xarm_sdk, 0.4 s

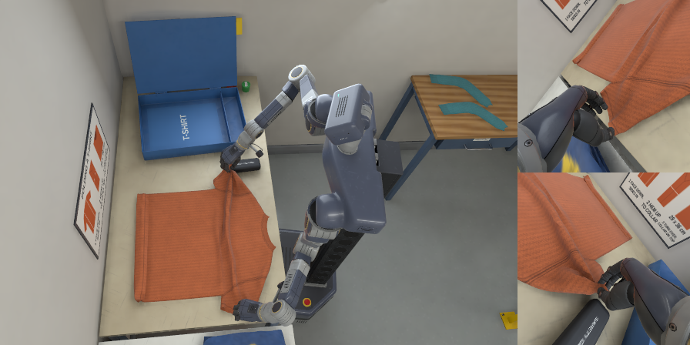R 410 -231 868, -1 0 -100, 81 58 0, 0, tips 17 46 121, 22 62 125, 4 60 125, -12 57 122, -27 59 109. L 273 409 861, 0 0 -100, -97 24 0, 37, tips 15 -21 124, 21 -73 125, 4 -73 125, -13 -73 122, -28 -76 109. Base. Camera 361 795 2462, -4 -54 -84, -99 -7 10
right.set_servo_cartesian([409.8, -231.2, 867.7, -179.7, -0.3, 125.6])
right.set_gripper_position(3)
right.move_thumb(17.1, 45.7, 120.7)
right.move_index(22.1, 61.8, 124.9)
right.move_middle(4.1, 60.3, 124.6)
right.move_ring(-12.5, 56.7, 121.6)
right.move_little(-27.5, 59.0, 109.4)
left.set_servo_cartesian([272.7, 409.2, 861.2, 179.8, -0.1, -104.2])
left.set_gripper_position(330)
left.move_thumb(14.8, -20.9, 124.4)
left.move_index(21.2, -73.3, 125.1)
left.move_middle(4.2, -73.0, 125.3)
left.move_ring(-12.8, -73.2, 121.6)
left.move_little(-28.0, -75.8, 109.4)
base.move(0.0, 0.0, 0.0)

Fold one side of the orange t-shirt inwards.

right.set_servo_cartesian([424.5, -221.5, 867.6, -179.9, 0.0, 126.6])
right.set_gripper_position(0)
right.move_thumb(18.4, 63.9, 111.3)
right.move_index(20.7, 45.9, 118.9)
right.move_middle(4.6, 54.4, 122.2)
right.move_ring(-12.5, 57.3, 121.6)
right.move_little(-27.4, 58.9, 109.4)
left.set_servo_cartesian([274.2, 415.3, 860.8, 180.0, 0.1, -103.1])
left.set_gripper_position(332)
left.move_thumb(14.9, -20.1, 124.4)
left.move_index(21.2, -73.4, 125.0)
left.move_middle(4.2, -72.7, 125.2)
left.move_ring(-12.8, -73.3, 121.6)
left.move_little(-27.9, -75.9, 109.4)
base.move(-9.6, -1.6, -1.3)
